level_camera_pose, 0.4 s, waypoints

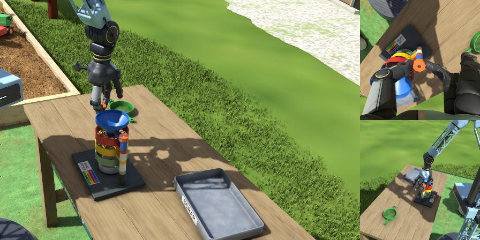R -204 669 1138, 0 100 0, 20 0 98, 23, tips 0 -26 175, 30 106 172, 0 20 177, -30 103 172. Base. Camera 1652, 6 52 85, 99 -12 0
R449667535500600500520500598023t500500500i500500500m500500500r500500500 B500500500

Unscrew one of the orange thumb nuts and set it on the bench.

R450666534500600500499500600009t500517494i500493504m500474489r500491505
